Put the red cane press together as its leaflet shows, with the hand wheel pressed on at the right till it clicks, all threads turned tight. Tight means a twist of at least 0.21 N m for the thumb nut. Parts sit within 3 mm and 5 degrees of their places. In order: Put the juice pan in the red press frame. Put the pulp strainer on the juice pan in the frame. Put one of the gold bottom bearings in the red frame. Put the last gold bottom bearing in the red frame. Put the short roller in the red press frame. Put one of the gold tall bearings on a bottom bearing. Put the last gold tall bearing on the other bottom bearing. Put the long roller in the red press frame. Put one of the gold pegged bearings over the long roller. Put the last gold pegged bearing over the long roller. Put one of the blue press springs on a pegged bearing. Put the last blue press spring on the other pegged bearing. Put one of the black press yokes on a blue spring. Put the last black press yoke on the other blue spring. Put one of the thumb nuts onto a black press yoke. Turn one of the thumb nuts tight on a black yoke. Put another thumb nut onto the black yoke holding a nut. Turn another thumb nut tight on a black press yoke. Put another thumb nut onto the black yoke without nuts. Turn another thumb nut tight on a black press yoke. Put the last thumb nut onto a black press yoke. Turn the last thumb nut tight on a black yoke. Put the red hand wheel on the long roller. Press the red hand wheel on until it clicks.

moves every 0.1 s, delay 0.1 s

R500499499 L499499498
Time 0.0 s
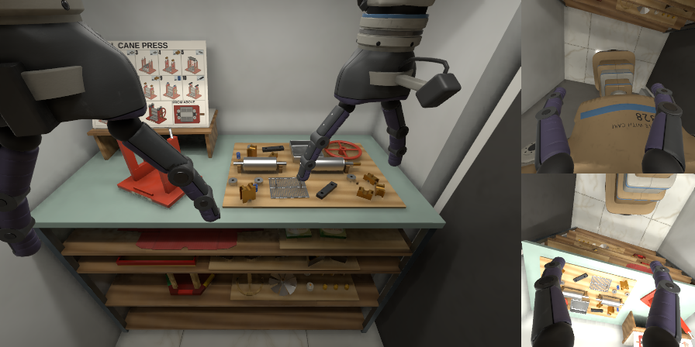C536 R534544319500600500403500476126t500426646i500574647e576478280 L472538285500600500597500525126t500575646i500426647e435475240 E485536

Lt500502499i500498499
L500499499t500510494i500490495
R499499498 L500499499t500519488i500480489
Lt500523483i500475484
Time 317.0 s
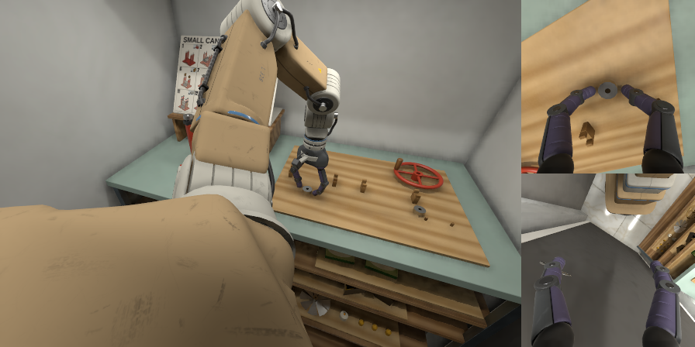C536 R588544188500600500484500599126t500426646i500574647e547478149 L538612385500600500426500567037t500527646i500474646e499507361 E580536

Lt500496501i500504501
Lt500497501
Lt500495500
Lt500494500i500505500
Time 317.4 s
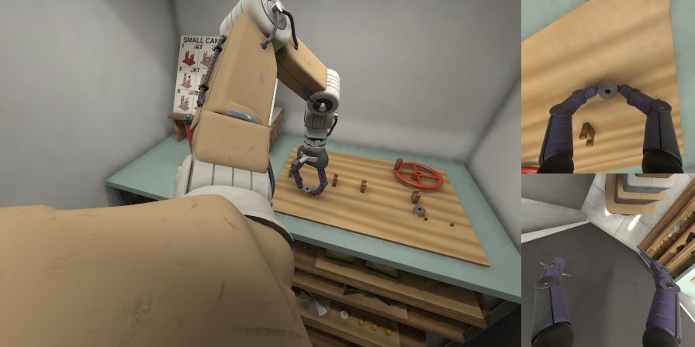C536 R588544188500600500484500599126t500426646i500574647e547478149 L538612385500600500426500567032t500525646i500476646e499507361 E580536

Li500501500
Lt500496499i500507498
L500499499t500491496i500516494
Lt500485493i500525489
Lt500484493i500525489
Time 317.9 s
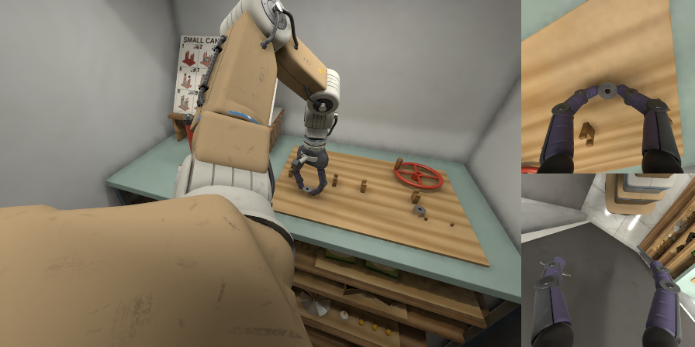C536 R588544188500600500484500599126t500426646i500574647e547478149 L538612385500600500426500567026t500521646i500479647e499507361 E580536

Lt500484494i500525490
Lt500489496i500517494
Lt500494498i500511497
hold
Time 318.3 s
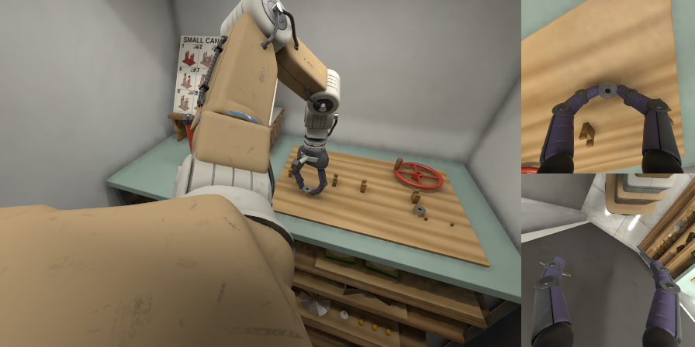C536 R588544188500600500484500599126t500426646i500574647e547478149 L538613385500600500426500567023t500520645i500480646e499507361 E580536

L499497499
L499494499
L499489499
L499480498
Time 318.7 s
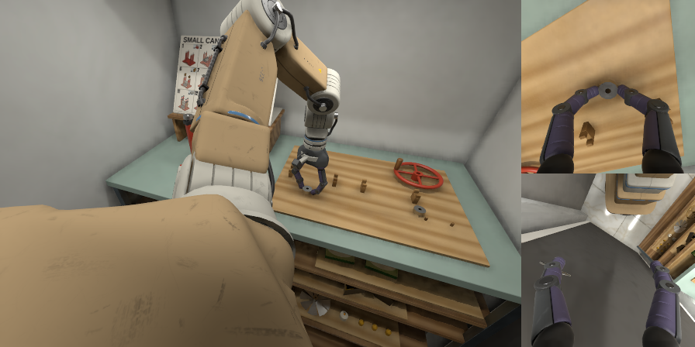C536 R588544188500600500484500599126t500426646i500574647e547478149 L538612385500600500426500567025t500521646i500480647e499507361 E580536

L498471499501499500500
L497459501500496500500
L495452505500492500500
L490451512500482500500t500492498i500513496
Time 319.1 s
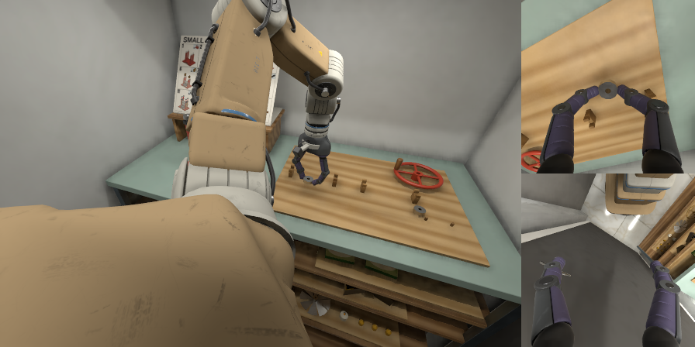C536 R588544188500600500484500599126t500426646i500574647e547478149 L537600386500600500424500565025t500521646i500480647e496500357 E580536

L485457519500473500500t500490497i500516495
L483460523500469500500t500488496i500518494
L482462524500468500500t500486495i500520492
L481462524500468500500t500485494i500522491
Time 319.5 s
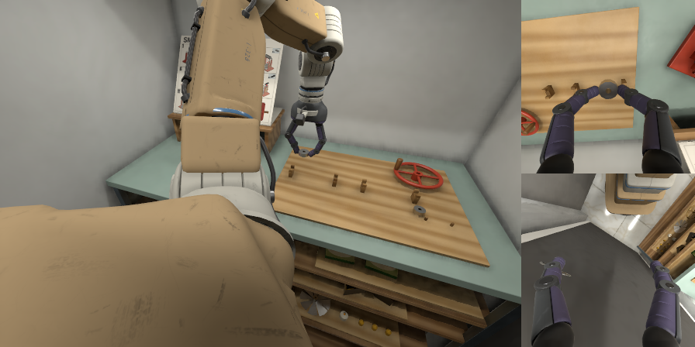C536 R588544188500600500484500599126t500426646i500574647e547478149 L533583392501600500408501540024t500521646i500480646e493494353 E580536

L480461524500468501500t500483493i500524490
L477462523500468501500
L473465521500468500500t500484494
L467469517501469500500
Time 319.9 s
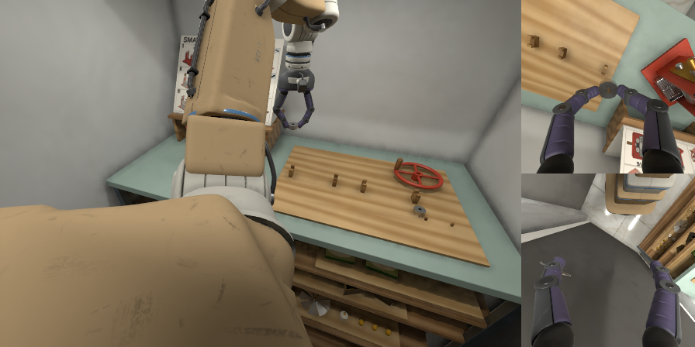C536 R588544188500600500484500599126t500426646i500574647e547478149 L524565404501600500401501486023t500520645i500480646e498492351 E580536

L462472513501468501500e508502500
L457479507500468501500e499501501
L453486500500469501500e490501503
L451493495500468501500e481499501
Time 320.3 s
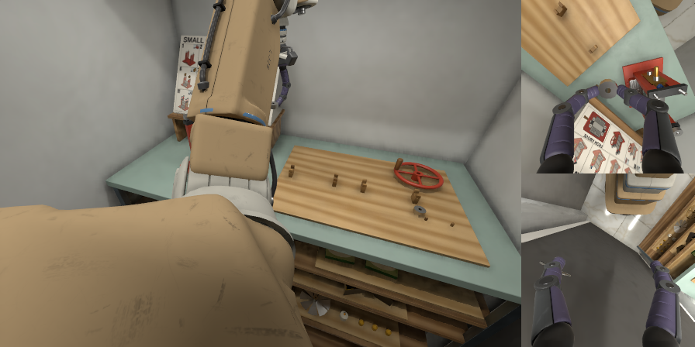C536 R588544188500600500484500599126t500426646i500574647e547478149 L510554410501600501415501447023t500520645i500480646e500493350 E580536

L452497492500469501500e476496498
L455499491500471501500e475496496
L461501492500475501500e477496496
L471505493500481501500e481498497
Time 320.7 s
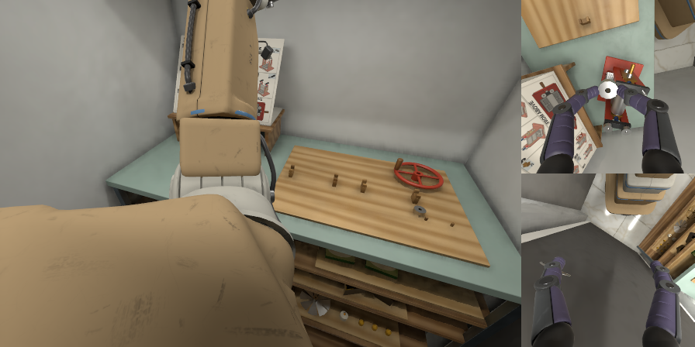C536 R588544188500600500484500599126t500426646i500574647e547478149 L488552409500600501453501412023t500520645i500480646e489491350 E580536

L482508495500488501500e486501499
L491506497500494501500t500487495i500520492e493502501
Lt500492498i500513496
Lt500494498i500511496
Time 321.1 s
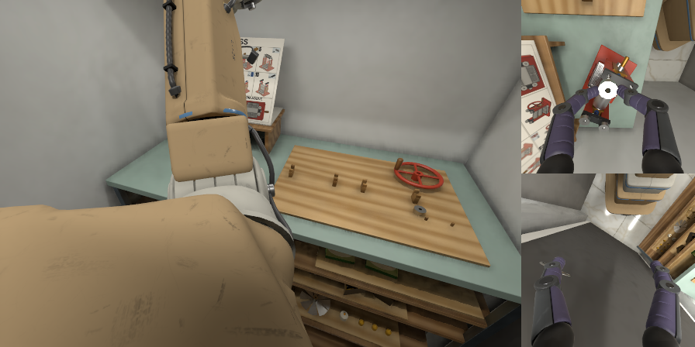C536 R589544188500600500484500599126t500426646i500574647e547478149 L480555407499600501472501404023t500520645i500480646e482490349 E580536

hold
L499499498t500492498i500511497
L498505499
L498510499501500499500e488501499
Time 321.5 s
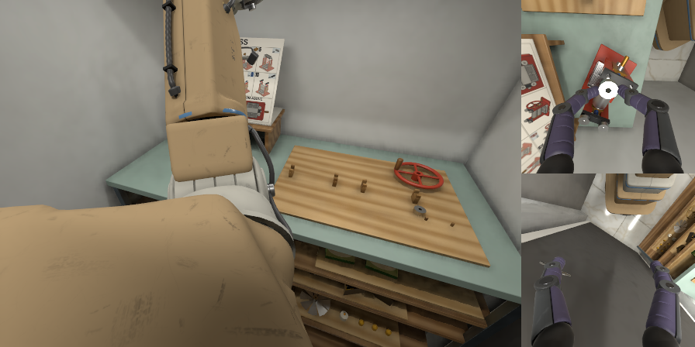C536 R589544188500600500484500599126t500426646i500574647e547478149 L479555407499600501472501404024t500521646i500480646e482490349 E580536

L499510499e488500498
L499507498500500499500t500492497i500513495
L499505498t500493497i500512496
L499504499
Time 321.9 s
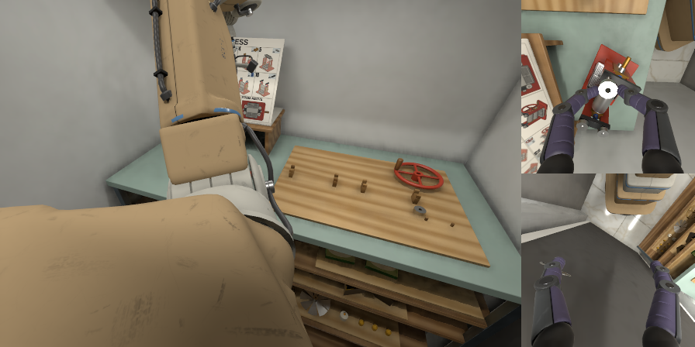C536 R589544188500600500484500599126t500426646i500574647e547478149 L479560407500600501472501404024t500521646i500480647e477491348 E580536

L499503499
L499502498
hold
hold
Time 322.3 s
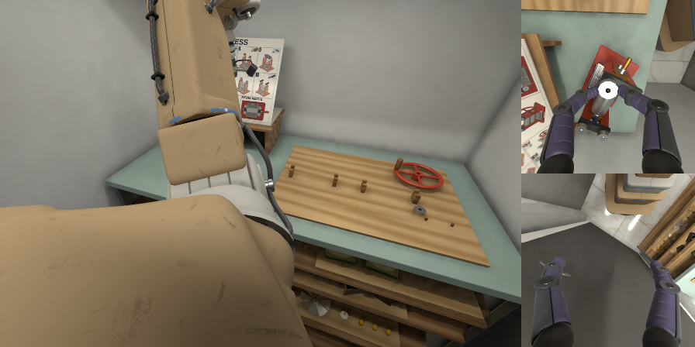C536 R589544188500600500484500599126t500426646i500574647e547478149 L479562407500600501472501404024t500521646i500480647e476492349 E580536

hold
L499499499
hold
L499500499
L499501499
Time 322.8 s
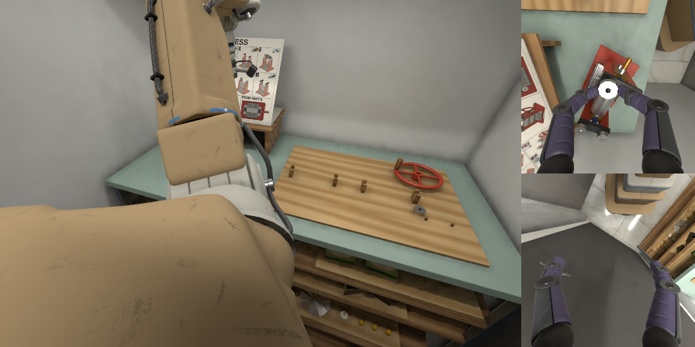C536 R589544188500600500484500599126t500426646i500574647e547478149 L479563407500600501472501404024t500521646i500480647e475492349 E580536

L499501499
L499501499
L499501498
L499500498
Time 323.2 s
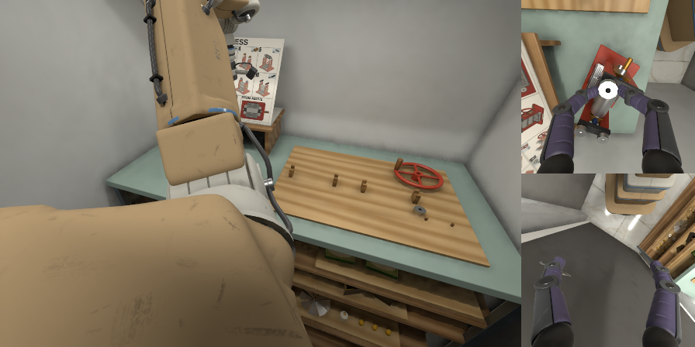C536 R589544188500600500484500599126t500426646i500574647e547478149 L479564408500600501472501404024t500521646i500480647e475493349 E580536

L499501498
L499502499
L499503499
L499503499
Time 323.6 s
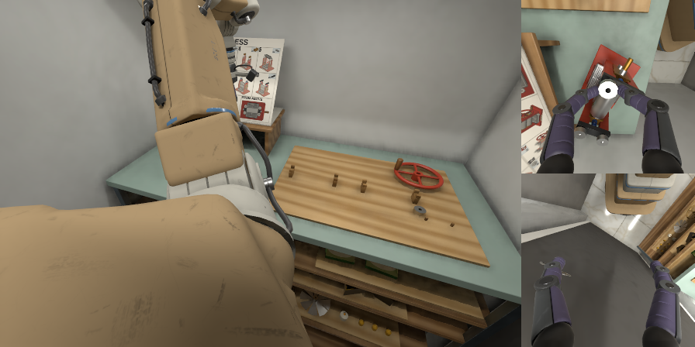C536 R589544188500600500484500599126t500426646i500574647e547478149 L479565407500600501472501404024t500521646i500480647e474493349 E580536

L499503498
L499503498
hold
L499500499
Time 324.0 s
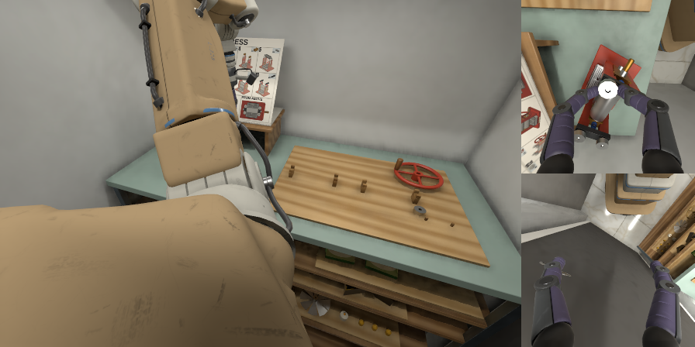C536 R589544188500600500484500599126t500426646i500574647e547478149 L479567407500600501472501404024t500520645i500480647e472494349 E580536

L499498499t500491497i500515494
L499498498i500515495
hold
hold
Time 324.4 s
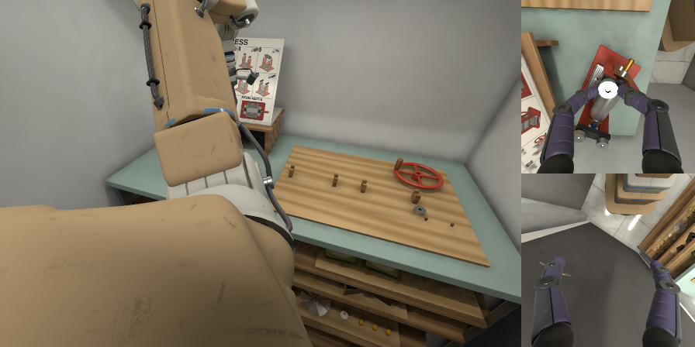C536 R589544188500600500484500599126t500426646i500574647e547478149 L479567407500600501472501404023t500520645i500480646e472494350 E580536

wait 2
L499499499500519500500t500490497i500516494
L500499499501539500500t500489497i500517494
L500498499501551500500t500489496i500518493
L500498500500555500500t500488496i500519493
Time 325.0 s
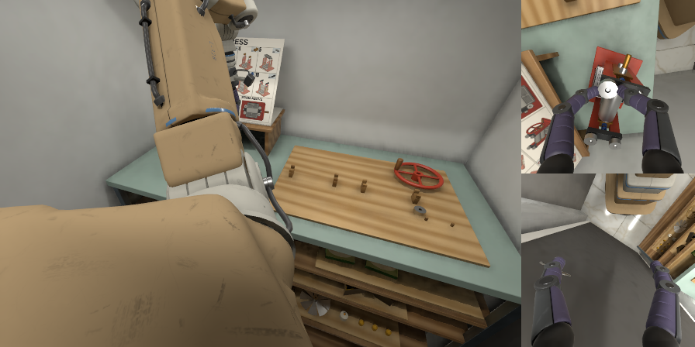C536 R589544188500600500484500599126t500426646i500574647e547478149 L479567408500600502446502416023t500520645i500480646e473493348 E580536

L500499500500558500500t500489496i500518493
L501499499500557500500
L501498499501557500500
L501498499501557500500
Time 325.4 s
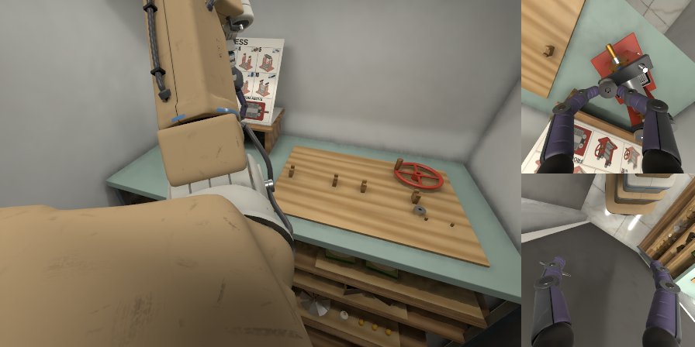C536 R589544188500600500484500599126t500426646i500574647e547478149 L480567408501600500401501485023t500520645i500480646e476490347 E580536

L500499498500557500500
L500499498500558500500t500490496i500516494
L500498498501557500500
L500498497501558500500
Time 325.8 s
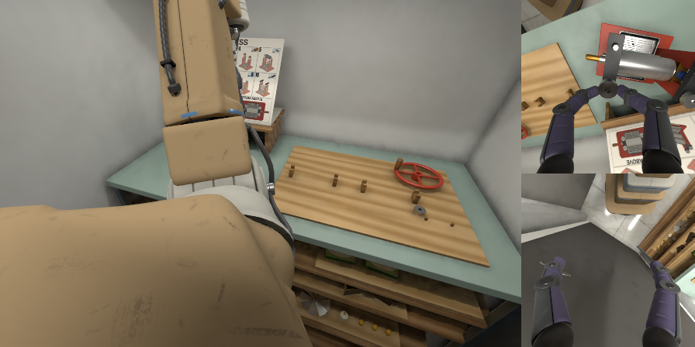C536 R589544188500600500484500599126t500426646i500574647e547478149 L480567408501600499418502557023t500520645i500480646e480488345 E580536

L500499497501557500500
L500499498500558500500
L499498498500557500500
L499498498501558500500
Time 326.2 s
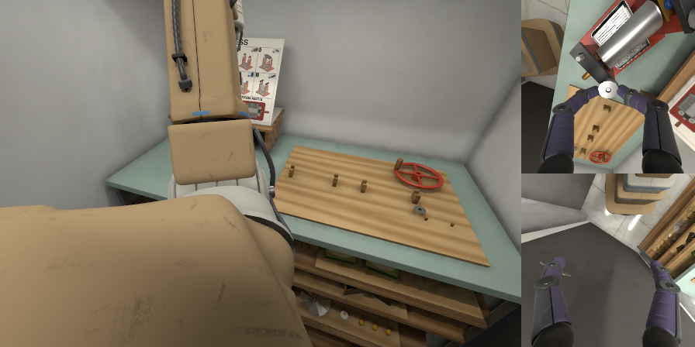C536 R589544188500600500484500599126t500426646i500574647e547478149 L481567407500600499501501600023t500520645i500481646e483486344 E580536

L499498497501558500500
L498498498501557500500
L498498498500557500500e512502503
L498498498500558500500
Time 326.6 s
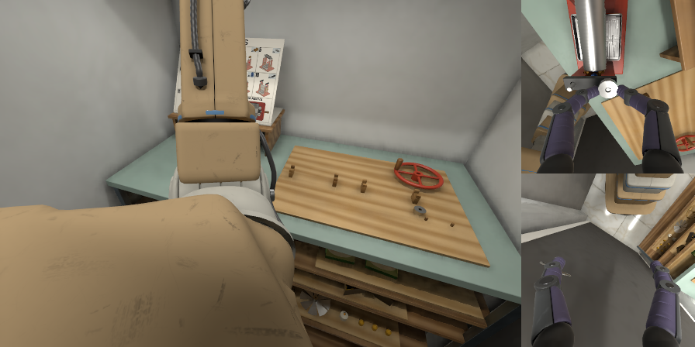C536 R589544188500600500484500599126t500426646i500574647e547478149 L480567407499600499570501571023t500520645i500481646e488485343 E580536

L498499498500556500500
L498499499500555500500t500492498i500512496
L498498499500550500500t500498499i500504499
L498499499500538499500t500501500i500499500
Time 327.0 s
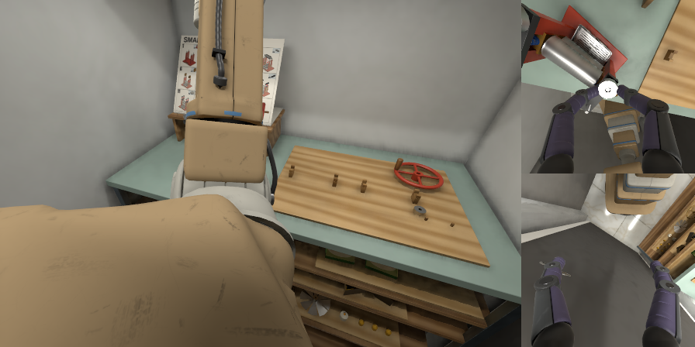C536 R589544188500600500484500599126t500426646i500574647e547478149 L480567406498600500600502492023t500520645i500481646e493486345 E580536

L499499499500504499500t500503500i500497500
L500498499500471499500t500504500i500496500
L501498499500452499500
L500499499500444499500i500497500
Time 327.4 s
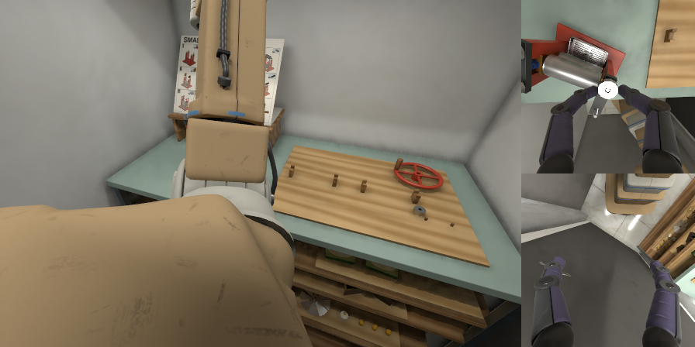C536 R589544188500600500484500599126t500426646i500574647e547478149 L480567407499600501596501471029t500523645i500477647e492486345 E580536

L500498499500443500500t500501500
L500497500500444500500t500501501
L499498500500442500500i500499500
L499498500500443500500t500501500
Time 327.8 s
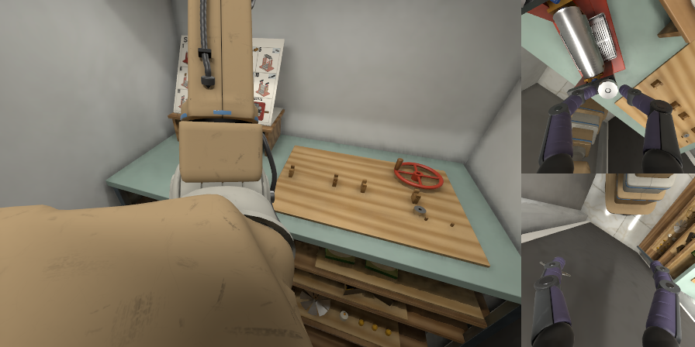C536 R589544188500600500484500599126t500426646i500574647e547478149 L480567407500600500585500553034t500525646i500475647e488485344 E580536

L499498499501444500500t500501500
L498498499501443500500
L498498499500443500500
L499498499500442500500
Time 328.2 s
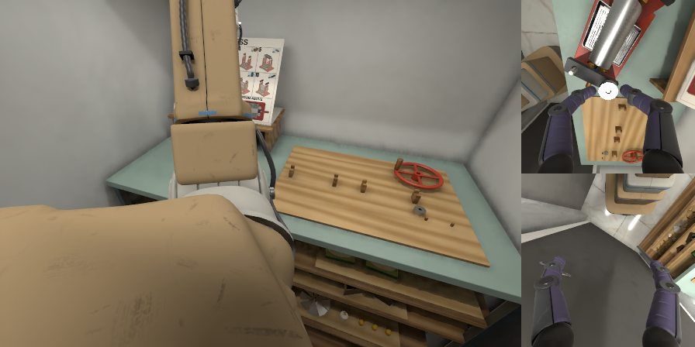C536 R589544188500600500484500599126t500426646i500574647e547478149 L480567407500600500515500599036t500526646i500474647e484485343 E580536

L500499499500444500500
L500499499500444500500
L499499499500442500500
L499498499500443500500
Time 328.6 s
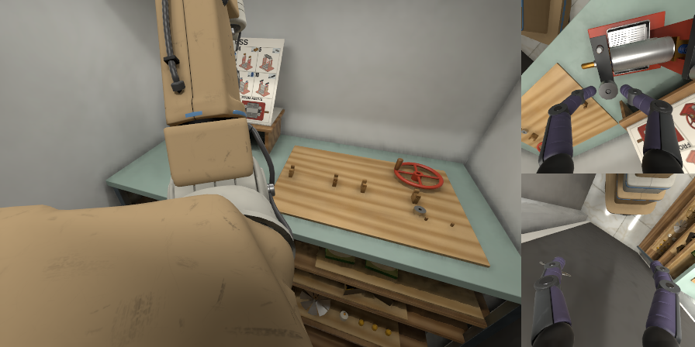C536 R589544188500600500484500599126t500426646i500574647e547478149 L480567407500600501434500575036t500527646i500474647e480486344 E580536

L499498498500443499500
L499499498499444499500
L499498499499443500500
L499499499499442500500e499506507
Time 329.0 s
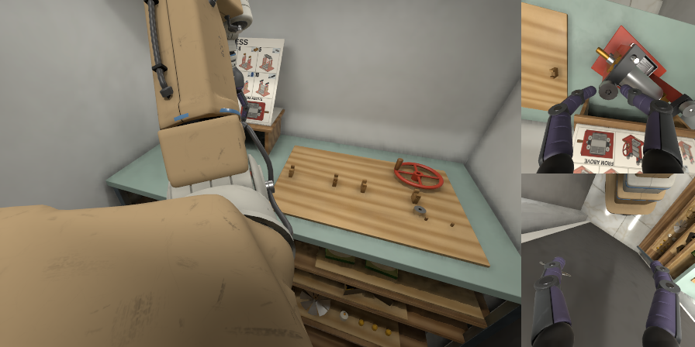C536 R589544188500600500484500599126t500426646i500574647e547478149 L480567407501600501400501500036t500527646i500474647e476489346 E580536

L499499499500443500500
L499499499500443500500
L499498498500444499500
L499498498500445499500t500495500i500505500
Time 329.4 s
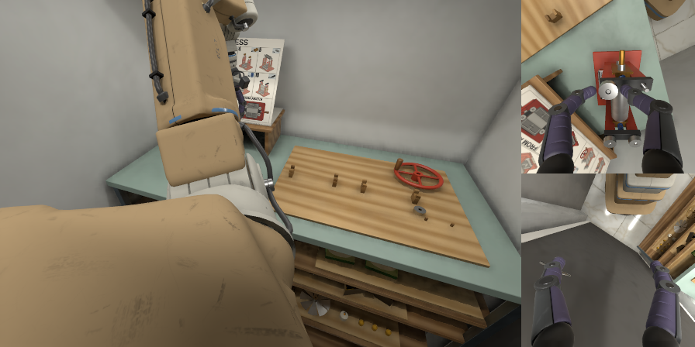C536 R589544188500600500484500599126t500426646i500574647e547478149 L480567407500600501429500430036t500527646i500474647e474492348 E580536

L499499498499449500500e501506506
L500499499499460500500t500495500i500505500
L500498499500476500500t500495500i500505500
Lt500495500i500505500
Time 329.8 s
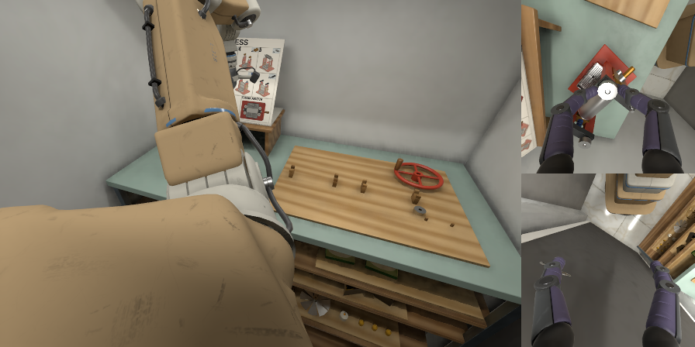C536 R589544188500600500484500599126t500426646i500574647e547478149 L480567407500600500505500400027t500522646i500478647e473495351 E580536

Lt500499500i500502500
Lt500495498i500508497
L499499499500503500500t500492496i500514494
L499499499500519500500t500489495i500517493
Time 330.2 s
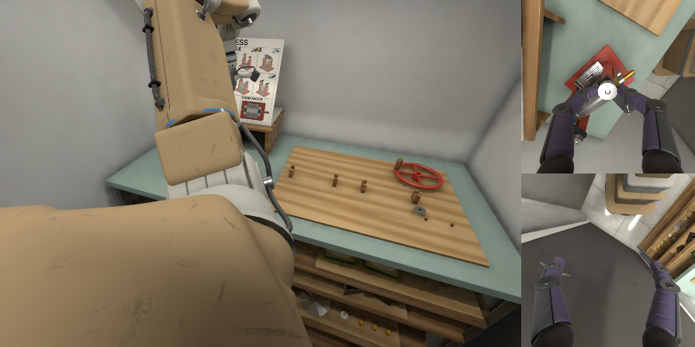C536 R589544188500600500484500599126t500426646i500574647e547478149 L480567407500600500512500401025t500521646i500479647e473495351 E580536

L499498499500537500500t500489496i500516494
L499498498501550500500t500488496
L499498498501555500500
L499498499500556500500e509490492
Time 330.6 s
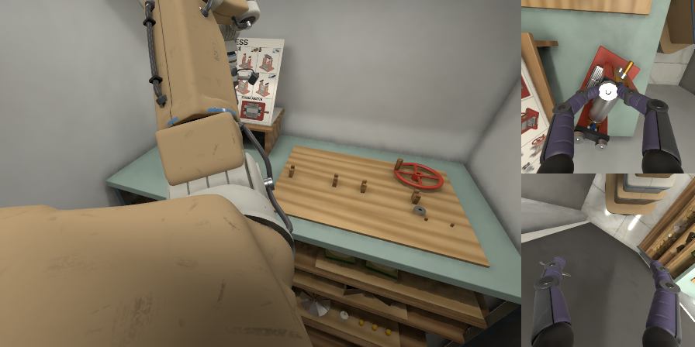C536 R589544188500600500484500599126t500426646i500574647e547478149 L480567407500600500464500407022t500520646i500481646e474493349 E580536

L499498499500557500500
L499498499501557500500
L499498499501557500500
L499498499501557500500
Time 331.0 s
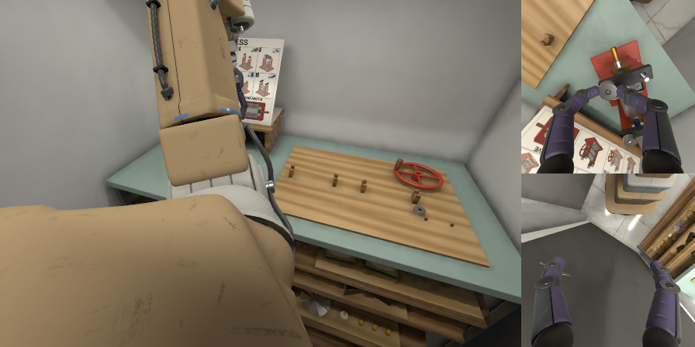C536 R589544188500600500484500599126t500426646i500574647e547478149 L480567407500600500406500466022t500520646i500481646e477489346 E580536

L499498499501556500500
L499498499501558500500
L500498499500558500500
L500498499500557500500
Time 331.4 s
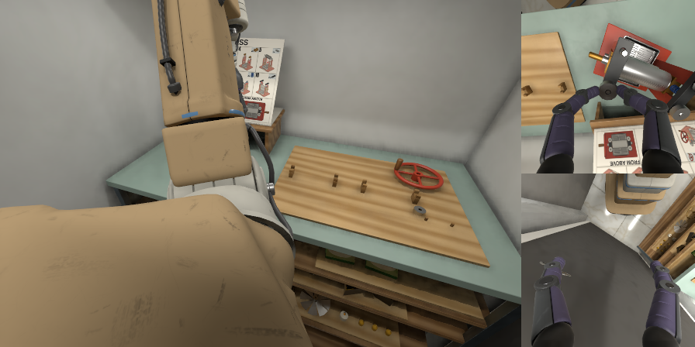C536 R589544188500600500484500599126t500426646i500574647e547478149 L480567407500600500413500550022t500520646i500481646e480487344 E580536

L500498499501557500500
L500498499501557500500
L499498498501557500500
L499498498501556500500
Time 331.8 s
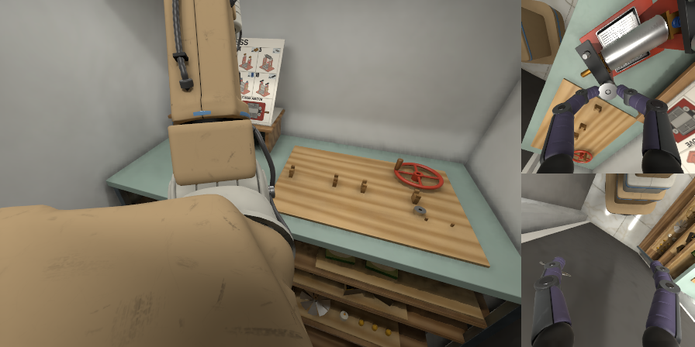C536 R589544188500600500484500599126t500426646i500574647e547478149 L480567407500600500472500596022t500520646i500481646e484485343 E580536

L499498499500556500500
L500498499500557500500
L500498498501557500500
L499498498501558500500
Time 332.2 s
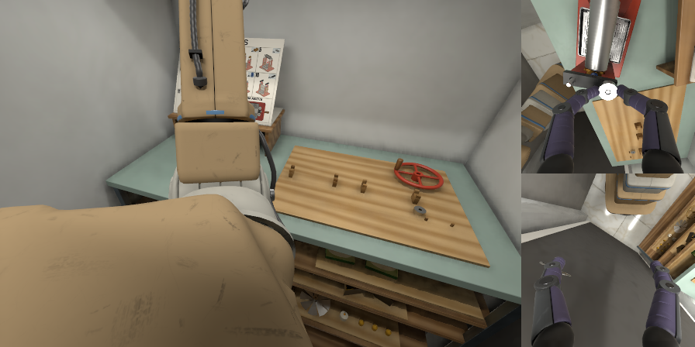C536 R589544188500600500484500599126t500426646i500574647e547478149 L480567407500600500562500578022t500520646i500481646e487485343 E580536

L499498498500558500500
L499498498500558500500
L499498498500557500500t500492497i500512496
L499498498500551500500t500497499i500504499
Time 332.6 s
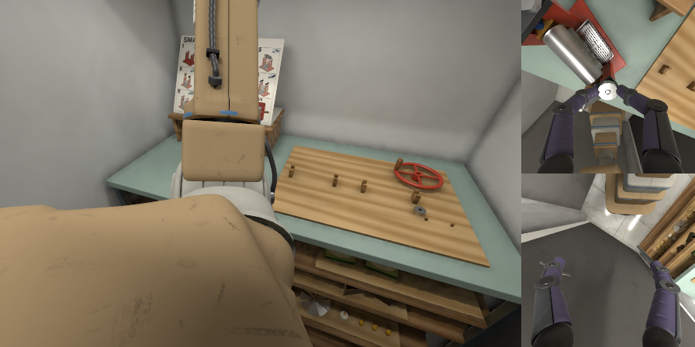C537 R589544188500600500484500599126t500426646i500574647e547478149 L480567407500600500600500504022t500520646i500480646e491486344 E580536

L499498499500537500500t500501500i500499500
L499498499500505499500t500503500i500497500
L499498499500471499500t500505500i500495500
L499499499500452500500
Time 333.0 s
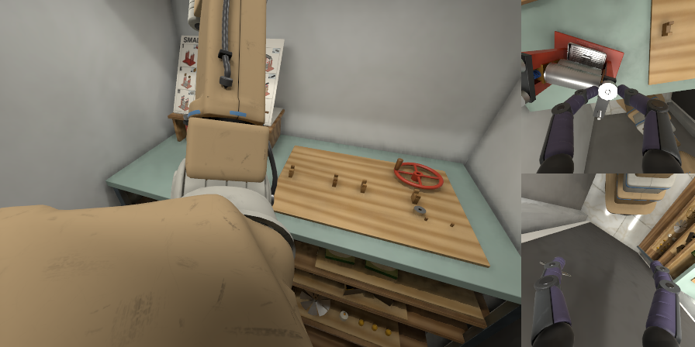C536 R589544188500600500484500599126t500426646i500574647e547478149 L480567407500600500588500453025t500521646i500479647e492487346 E580536

L499499499500446500500i500498500
L499498498500444500500t500502500i500499500
L499498498500442500500i500499500
L500498499500443500500
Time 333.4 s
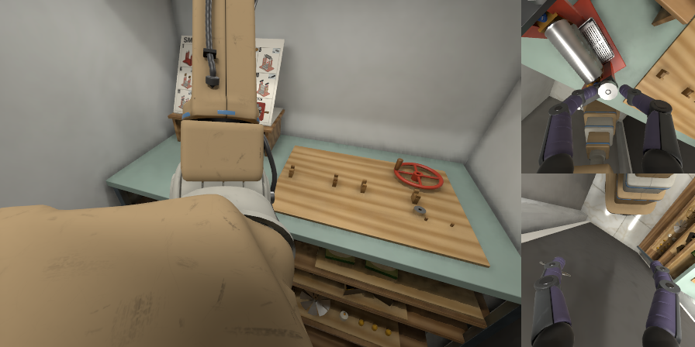C536 R589544188500600500484500599126t500426646i500574647e547478149 L480567407500600500594500534034t500525646i500475647e489486344 E580536

L500498499500443500500
L499498499500444500500
L499499499500442500500
L500499499500443500500
